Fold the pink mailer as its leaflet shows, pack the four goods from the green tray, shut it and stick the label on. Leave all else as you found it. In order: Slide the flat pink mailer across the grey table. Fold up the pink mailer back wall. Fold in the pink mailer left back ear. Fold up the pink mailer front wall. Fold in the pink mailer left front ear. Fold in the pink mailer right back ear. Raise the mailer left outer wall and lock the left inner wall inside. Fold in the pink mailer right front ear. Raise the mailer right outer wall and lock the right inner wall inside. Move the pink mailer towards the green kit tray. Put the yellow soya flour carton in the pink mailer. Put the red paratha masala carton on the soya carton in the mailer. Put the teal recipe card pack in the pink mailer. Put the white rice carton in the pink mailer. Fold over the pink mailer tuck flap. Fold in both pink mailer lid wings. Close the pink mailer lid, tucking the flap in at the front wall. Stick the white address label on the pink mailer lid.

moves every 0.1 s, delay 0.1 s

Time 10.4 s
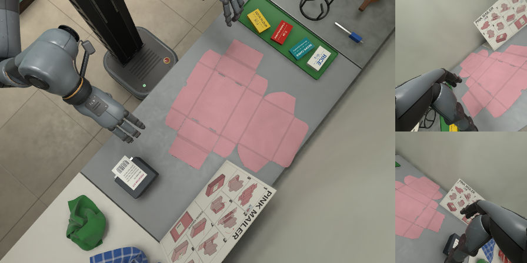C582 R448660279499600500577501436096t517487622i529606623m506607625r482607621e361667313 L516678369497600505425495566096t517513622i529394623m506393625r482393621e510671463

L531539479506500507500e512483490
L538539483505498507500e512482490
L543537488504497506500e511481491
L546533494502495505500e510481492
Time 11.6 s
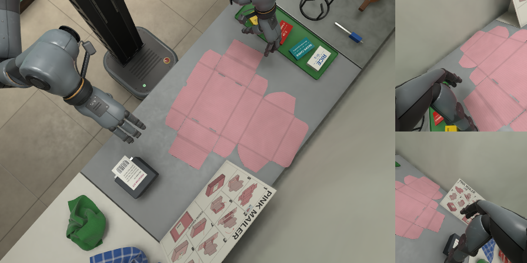C582 R448660279499600500577501436096t517487622i529606623m506607625r482607621e361667313 L553709359479597515421474556096t517513622i529394623m506393625r482393621e520654454

hold
R501500500
R504503498501500500500
R509507494502499500500
R515513491504497500500
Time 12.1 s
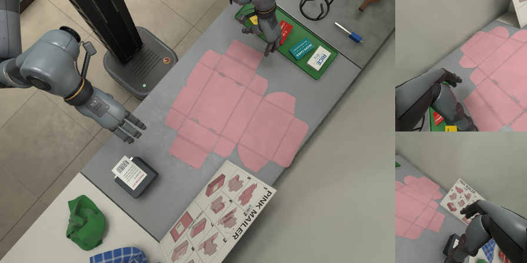C582 R448661278499600501577501436096t517487622i529606623m506607625r482607621e361667313 L553709359479597515421474556096t517513622i529394623m506393625r482393621e520654454

R522519488505497501500
R528524486506496501500e523503497
R534528485506495501500
R538533486506495501500
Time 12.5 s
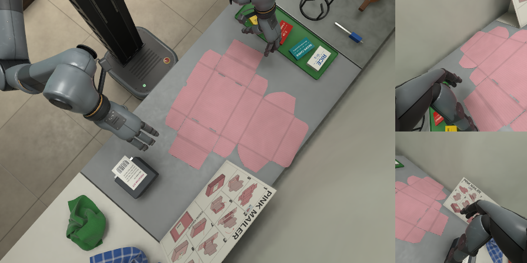C582 R457668273498600508579507440096t517487622i529606623m506607625r482607621e368667311 L553709359479597515421474556096t517513622i529394623m506393625r482393621e520654454

R540536488506495502500 L500500500
R541538490505494503500
R540539491503494503500
R538539493501494504500e534492500
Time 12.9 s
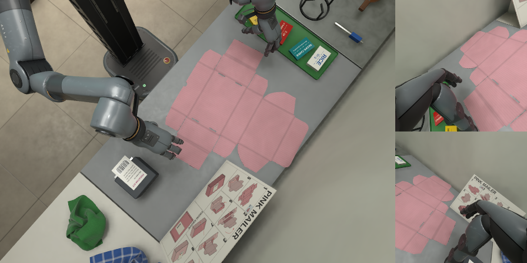C582 R471682268494598517583514446096t517487622i529606623m506607625r482607621e383667310 L553709359479597515421474556096t517513622i529394623m506393625r482393621e520654454

R534536494500494505500e533489500
R529531494499495504500e532489501
R525527494497495504500e529490503
R520522494496496504500e526490503
